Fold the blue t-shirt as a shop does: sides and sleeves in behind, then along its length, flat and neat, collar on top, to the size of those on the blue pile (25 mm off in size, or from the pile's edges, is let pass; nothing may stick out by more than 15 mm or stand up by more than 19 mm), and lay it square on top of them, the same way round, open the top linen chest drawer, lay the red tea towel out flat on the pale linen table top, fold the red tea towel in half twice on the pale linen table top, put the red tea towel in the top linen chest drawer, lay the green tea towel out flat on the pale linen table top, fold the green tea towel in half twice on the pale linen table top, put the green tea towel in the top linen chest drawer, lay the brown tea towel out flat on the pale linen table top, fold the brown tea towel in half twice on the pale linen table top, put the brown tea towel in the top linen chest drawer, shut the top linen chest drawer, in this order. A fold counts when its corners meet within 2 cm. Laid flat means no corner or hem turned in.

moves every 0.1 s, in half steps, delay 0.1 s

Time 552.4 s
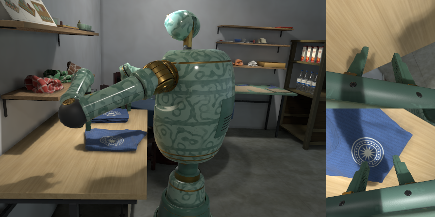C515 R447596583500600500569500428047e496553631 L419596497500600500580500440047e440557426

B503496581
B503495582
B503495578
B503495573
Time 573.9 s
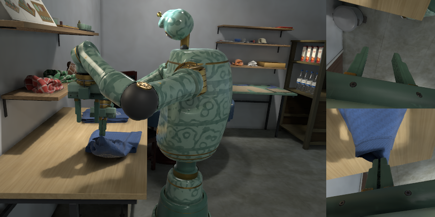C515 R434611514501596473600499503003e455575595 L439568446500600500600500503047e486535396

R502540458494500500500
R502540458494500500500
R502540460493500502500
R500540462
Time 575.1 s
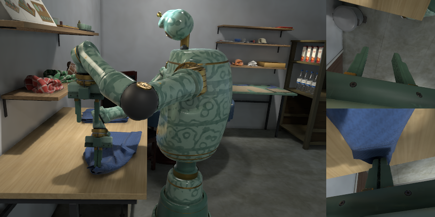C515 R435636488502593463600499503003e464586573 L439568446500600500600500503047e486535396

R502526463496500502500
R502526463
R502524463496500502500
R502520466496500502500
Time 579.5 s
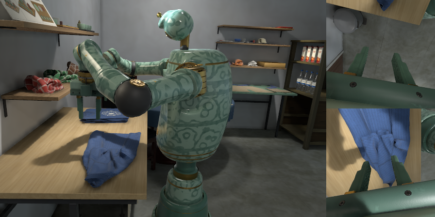C515 R435575565499600499600501504043e457540632 L439567454500600500600500503047e480534399

R497476610 L501490540
R499478609e568490565 L500490541
R497480608e568494556 L500490544
R496484609501500499503 L498492545
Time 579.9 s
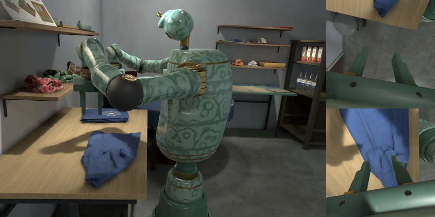C515 R434570588500600499600500504043e472538646 L439565463500600500600500503047e474531404

R497488610 L498490545
R497492605 L500490544
R498496569 L501494528
R499498527 L502498510
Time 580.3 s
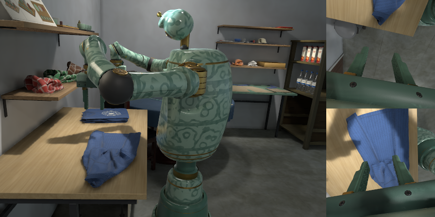C515 R434569608500600499600500504046e484536654 L438564471500600500600500503047e469529409

hold
hold
hold
L501498501
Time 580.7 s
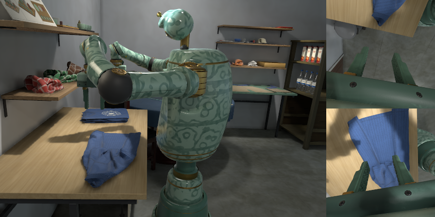C515 R433569608500600500600500504046e485536654 L438564471500600500600500503047e469529409

hold
hold
hold
hold
B500499503
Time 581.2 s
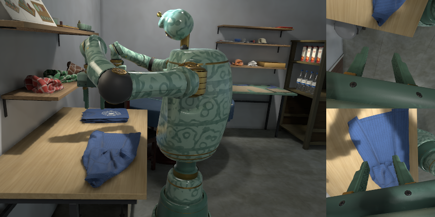C515 R434569608500600500600500504046e485536654 L438564471500600500600500503047e469529409

B498494510
B496486521
R503500503 B495478533
B494471545
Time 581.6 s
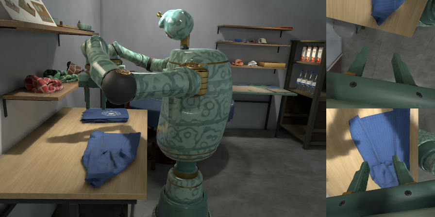C515 R431568607500600500600500508046e478536657 L442564470500600500600500508047e477529411

B493465553
B492459562
B491456568
B490453572
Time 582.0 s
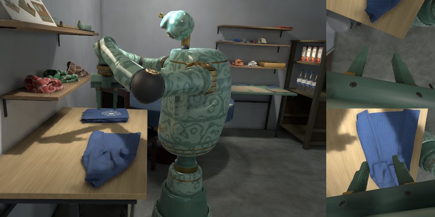C515 R420569605501600500597499524046e458536661 L453564472500600500597500524047e500529419

B491453571
B491453571
B491455569
B491458563
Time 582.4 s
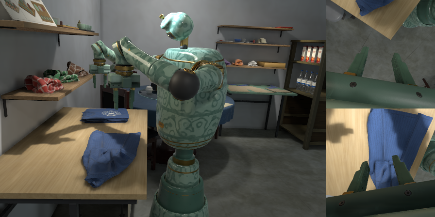C515 R408569600501600500590499544046e433536662 L468564476500600500590500544047e524529434

B492463555
B493470546
B495477536
B496484525
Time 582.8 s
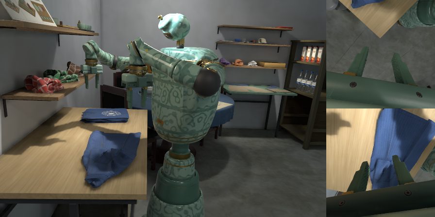C515 R400569595501600500582500557046e416536660 L478563482500600500582500557047e539529447

B498492513
hold
hold
hold
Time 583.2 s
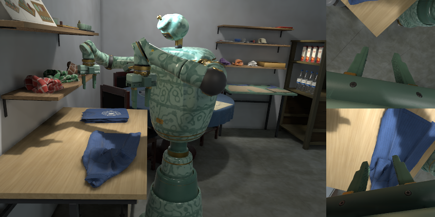C515 R398569593501600500580500560046e414536660 L480563483500600500580500560047e541529449

hold
R500504503500502500500 L477512533500496500500
R500508500500504500503 L452524562500494500500
R497512500500506500500 L440532575500494500500
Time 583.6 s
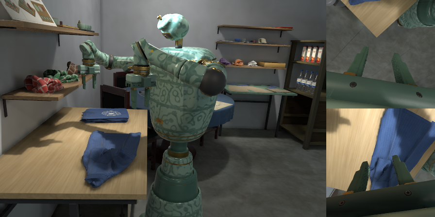C515 R398569593500600500581500559046e414536660 L477565487500600500579500561047e534530451

R497512500500506500500 L441532577500492500500e417518532
R500510500500506500500 L447532574500492500500e423522535
R501510501500506500500 L450532573501492501500e427522539
R499512501500506500500 L451534572501492501500e435522540
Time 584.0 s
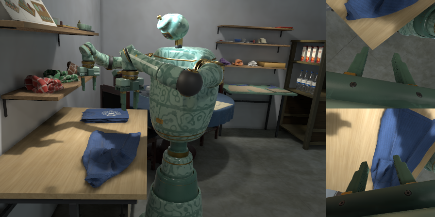C515 R398572593500600500583499556049e414537660 L465572502501600500576500565047e517533458

R499510501499506501500 L455536570499492501500e436524544
R500510500499506501500 L459536569499492501500
R500510500500506500503 L464538567501492501500
R500510500500506500500 L468538566501492501500
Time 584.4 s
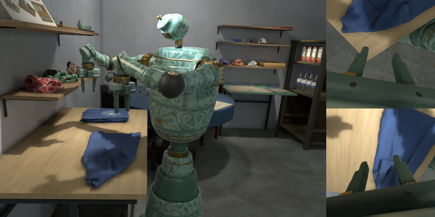C515 R397574593500600500586500552050e415538660 L456580517501600499572500570047e504537468

R500510500500506500500 L471540566501490501500
R500510500500506500500 L475540564500482503500
R500510500500506500500 L478540561500472503503e464528549
R500512500500506500500 L480542561501464501500
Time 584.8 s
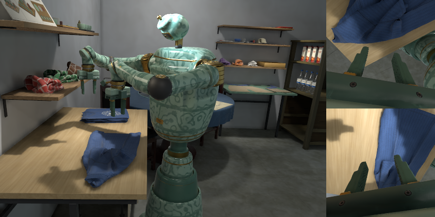C515 R397577593500600500588500548052e415539661 L449588531500600499564500577047e495542478

R499512501500506500503 L480544561501464501500
R499510501499506501500 L480546561500464500500
R500510500499506501500 L482546560500464500503
R500510500500506500500 L485546557501464501500
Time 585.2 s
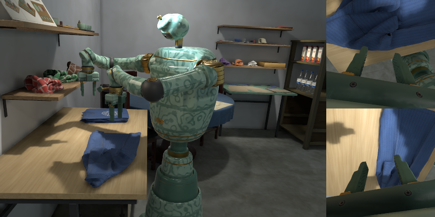C515 R397579593500600500590500544052e415540661 L445598543501600500542500591053e489546489

R500510500500506500500 L486548556500464503500
R500510500500506500500 L487548554500464503500
R499510501500506500500 L490550554501464501503
R500510500499506499500 L493550551501464501500e491534550
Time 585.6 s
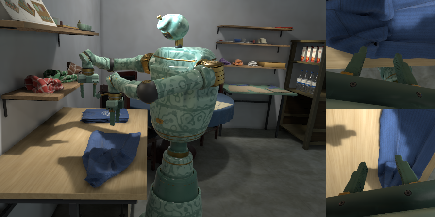C515 R396582593500600500592500540055e415540661 L442608555500600500517500599056e485551499

R500510500499506499500 L496548548501466501500
R500506500 L498528531501478501500
L500510511
hold
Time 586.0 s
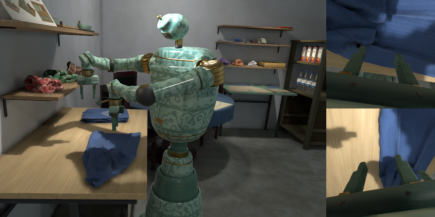C515 R396584593500600500593500537055e416541662 L441616563500600500497500600056e485555506

hold
L500500500500516500500
L500502497500532500500
L498504496500538500500
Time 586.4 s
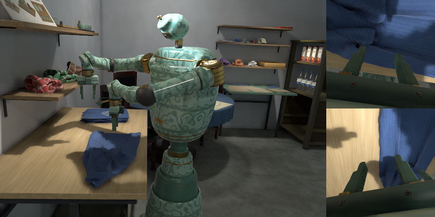C515 R396584593500600500593500537055e416541662 L441616563500600500505500600056e485556506

L498506496500538500500
L500508497500538500500
L500510497500538500497
L498514496499536501500
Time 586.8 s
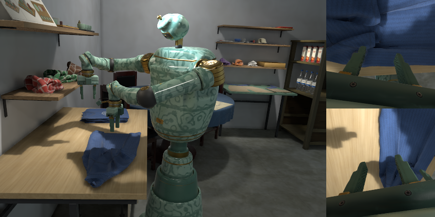C515 R396584593500600500593500537055e416541662 L441618562500600500532500595055e486558506

L498516496499536501500
L500516497500538500500
L500516497500538500500
L500520497500538500500
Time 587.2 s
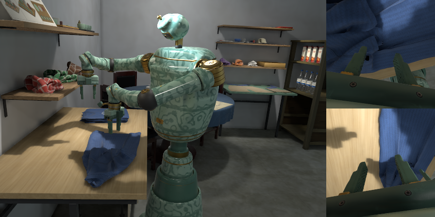C515 R396584593500600500593500537055e416541662 L440621561500600500557500582053e487561506

L501522499500536500500
L501522499500538500500
L501522499500538500500
L499524499500536500500
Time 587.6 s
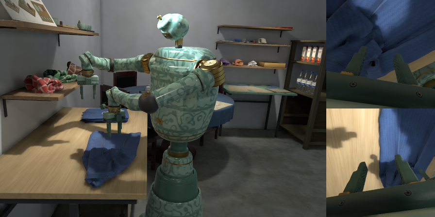C515 R396584593500600500593500537055e416541662 L440626561500600500578500563053e488565507

L499526499499536501497
L500526500499538501500
L501526499500538500500
L501526499500536500500
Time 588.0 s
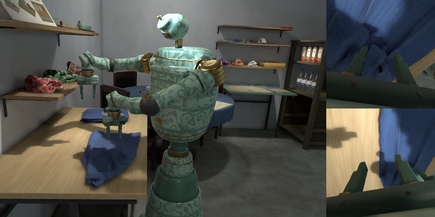C515 R396584593500600500593500537055e416541662 L440632561500600500592500539050e489568509

L500528500500536500500
L500532500500532500500
L501538501500526500500
L500542500501524501500
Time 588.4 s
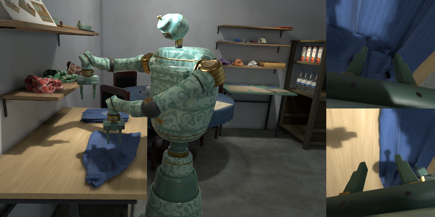C515 R396584593500600500593500537055e416541662 L440638561501600500599499515050e491571512

L500542500501522501500
L501528499
L501510501499504501500
hold
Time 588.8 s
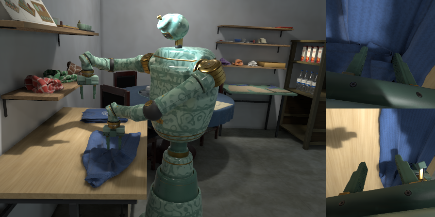C515 R396584593500600500593500537055e416541662 L440646561500600500600500503050e492574514

hold
L501504499
L501510499
L501512499
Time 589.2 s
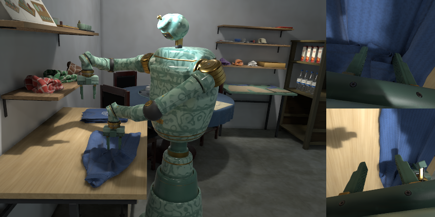C515 R396584593500600500593500537055e416541662 L440646561500600500600500503050e492574514

L500510500
L501506501
L501502501
hold
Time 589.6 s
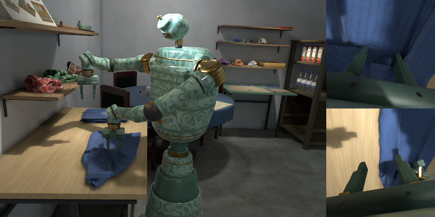C515 R396584593500600500593500537055e416541662 L440648561500600500600500503050e492575515

hold
L500500500500500500493
hold
hold
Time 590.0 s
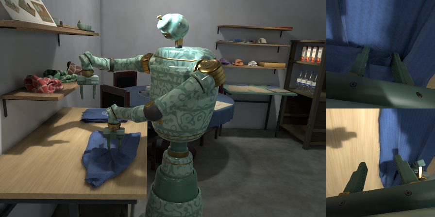C515 R396584593500600500593500537055e416541662 L440648561500600500600500503043e492575515

hold
L501502501501500499493
hold
L503500500500500500500
hold
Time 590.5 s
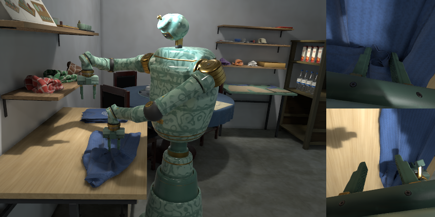C515 R396584593500600500593500537055e416541662 L440648561500600500600500503036e492575515

L500502500500500500493
hold
hold
hold
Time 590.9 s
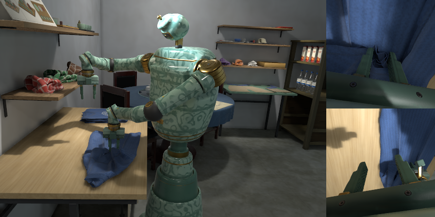C515 R396584593500600500593500537055e416541662 L440648561500600500600500503029e492575515

hold
L503500500
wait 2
L500500500500500500497
L500500500500500500496
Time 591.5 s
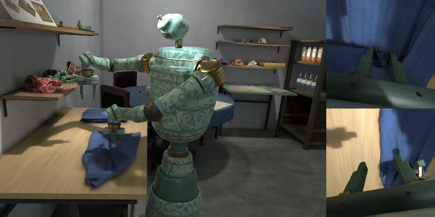C515 R396584593500600500593500537055e416541662 L440648561500600500600500503026e493575514

hold
L503502500500500500503
L503502500500500500496
hold
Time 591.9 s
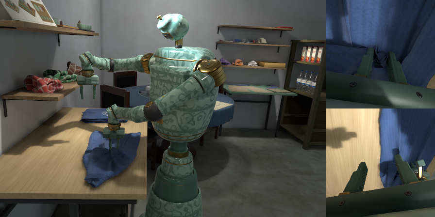C515 R396584593500600500593500537055e416541662 L440648561499600500600501503027e493575514

L500500500
hold
L500500500501500499493
hold
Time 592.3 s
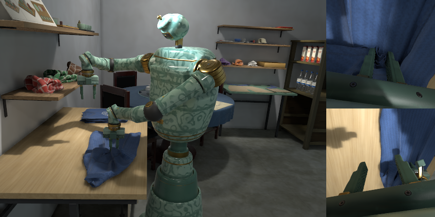C515 R396584593500600500593500537055e416541662 L440648561500600500600500503015e493575514

hold
L503502500500500500497
L503502500500500500494
hold
